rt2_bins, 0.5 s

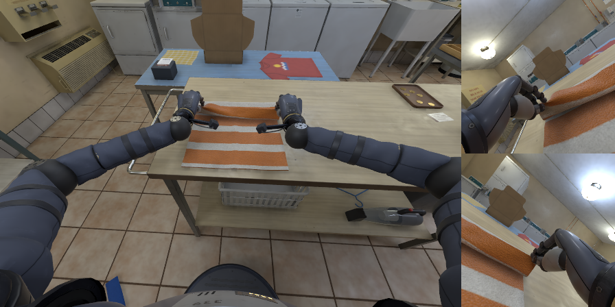R 696 -153 932, 71 0 -71, 71 0 71, 0, tips 16 44 124, 23 50 126, 7 48 126, -10 43 56, -22 42 51. L 715 163 924, 71 0 -71, -71 0 -71, 0, tips 16 -40 124, 27 -52 126, 4 -51 124, -10 -43 56, -22 -42 51. Base. Head 3 50. Camera 127 4 1333, 64 3 -77, 5 -100 0

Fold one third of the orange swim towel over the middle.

0 134 128 128 128 128 128 254 128 128 128 128 128 128 128 128 128 128 128 128 128 128 128 135 128 128 128 127 129 255 128 128 128 128 128 128 128 128 128 128 128 128 128 128 128 128 128 128 128 128
